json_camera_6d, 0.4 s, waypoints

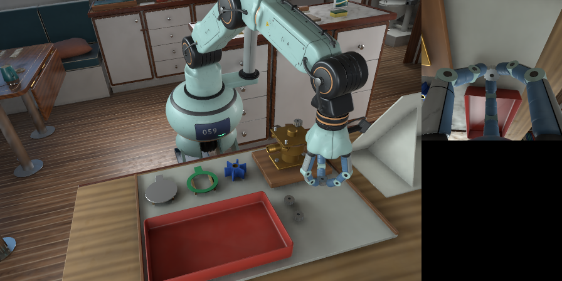R 254 87 697, 9 82 57, -15 58 -80, 18, tips 0 -17 145, 15 8 145, -15 7 145. Base. Camera 593, -8 -82 -56
{"arm": {"position": [0.254, 0.087, 0.697], "rotation": [0.984, 0.014, -0.179, -0.154, 0.576, -0.803], "gripper": 0.018, "thumb": [0.000, -0.017, 0.145], "index": [0.015, 0.008, 0.145], "middle": [-0.015, 0.007, 0.145]}, "base": [0.000, 0.000, 0.000]}

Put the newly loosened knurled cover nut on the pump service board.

{"arm": {"position": [0.257, 0.141, 0.715], "rotation": [0.749, 0.318, -0.581, -0.656, 0.479, -0.583], "gripper": 0.003, "thumb": [0.000, -0.008, 0.141], "index": [0.001, 0.000, 0.137], "middle": [-0.002, 0.001, 0.138]}, "base": [0.000, 0.000, 0.000]}
